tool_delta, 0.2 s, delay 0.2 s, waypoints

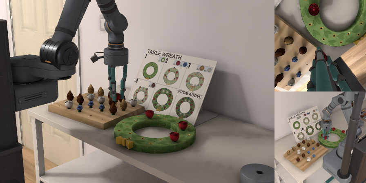R -85 507 1554, -1 100 1, 71 1 -70, 35. Camera 649, 0 30 95, 100 -1 0

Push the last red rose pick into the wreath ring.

R507536532499500500496
